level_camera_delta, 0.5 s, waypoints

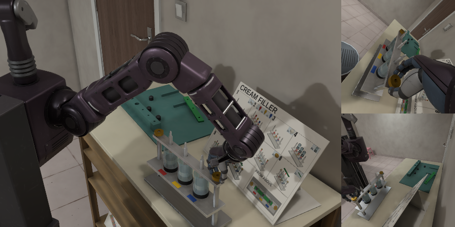R 122 660 762, 1 100 1, -37 0 93, 29, tips 12 18 104, 20 60 106, 5 60 106, -8 34 54, -18 34 48. Base. Camera 862, 0 52 85, 100 1 0

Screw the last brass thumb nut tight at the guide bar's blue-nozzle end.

R501501501499400500480t500504500i500494500m500494500r500500501l501499502 B500500500
